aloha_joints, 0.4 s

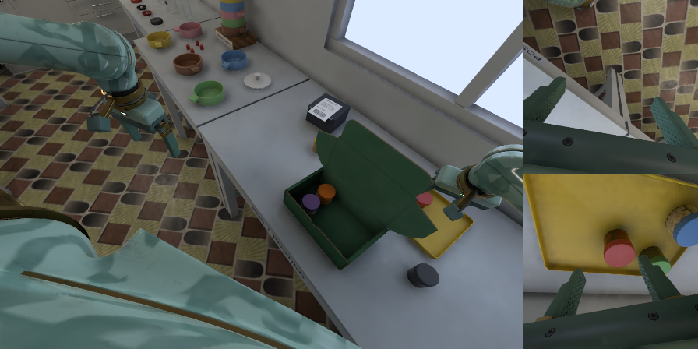R joints 57 39 -60 86 74 -92 74, 576 -262 100, 33 -3 -94, 11 99 1, 69. L joints -1 107 -10 125 117 -78 56, 328 419 218, 0 0 -100, 0 100 0, 110. Torso joints 376. Base. Camera 118 32 602, 51 25 -82, 44 -90 0
[-0.020, 1.874, -0.182, 2.188, 2.043, -1.369, 0.976, 1.00, 0.989, 0.674, -1.045, 1.493, 1.296, -1.602, 1.292, 0.62, 0.376, 0.000, 0.000, 0.000]

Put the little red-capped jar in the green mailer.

[-0.021, 1.872, -0.182, 2.187, 2.044, -1.369, 0.974, 1.00, 0.999, 0.631, -1.054, 1.450, 1.277, -1.595, 1.279, 0.62, 0.376, 0.000, 0.000, 0.000]
